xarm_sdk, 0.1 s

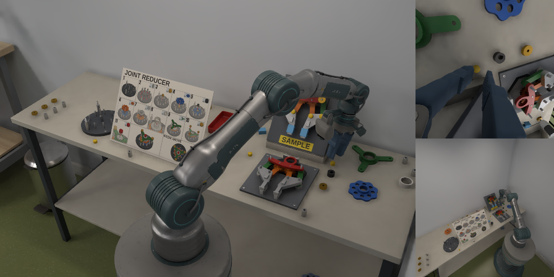R 668 -147 903, -22 8 -97, -92 31 24, 23. Base. Camera -538 -680 1911, 59 56 -59, 66 -75 -5
arm.set_servo_cartesian([668.0, -146.9, 902.6, 166.4, 0.1, -108.7])
arm.set_gripper_position(222)
base.move(0.0, 0.0, 0.0)

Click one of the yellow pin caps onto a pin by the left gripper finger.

arm.set_servo_cartesian([668.3, -147.4, 876.0, 166.4, 0.1, -108.7])
base.move(0.0, 0.3, 0.0)
